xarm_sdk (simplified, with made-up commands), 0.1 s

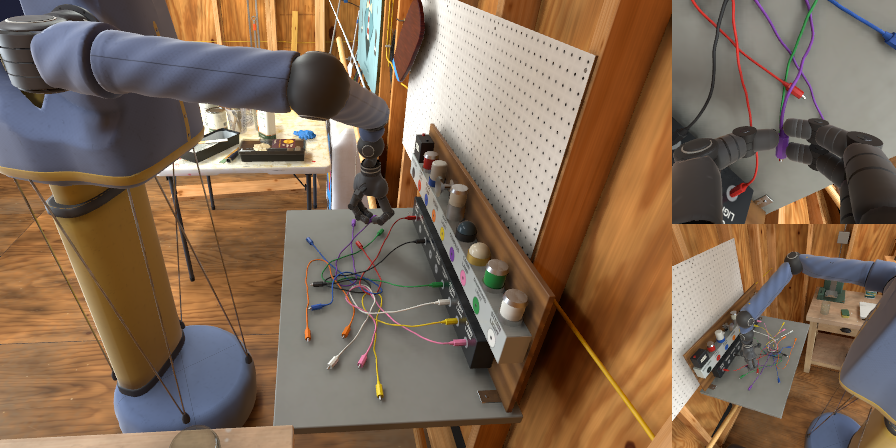R 687 201 84, 5 6 -100, -93 36 -2, 5, tips 0 -17 159, 15 8 160, -15 13 160. Base. Camera 874 -969 837, -21 81 -54, 97 26 1
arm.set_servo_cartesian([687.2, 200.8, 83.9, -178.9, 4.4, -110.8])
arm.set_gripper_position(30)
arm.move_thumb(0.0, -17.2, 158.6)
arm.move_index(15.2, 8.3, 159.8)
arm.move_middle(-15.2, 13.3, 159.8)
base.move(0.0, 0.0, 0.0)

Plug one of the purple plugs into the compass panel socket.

arm.set_servo_cartesian([742.1, 167.4, 92.9, -179.4, 4.7, -127.4])
arm.set_gripper_position(0)
arm.move_thumb(0.0, -15.3, 157.2)
arm.move_index(15.2, 6.6, 158.9)
arm.move_middle(-15.2, 11.6, 158.9)
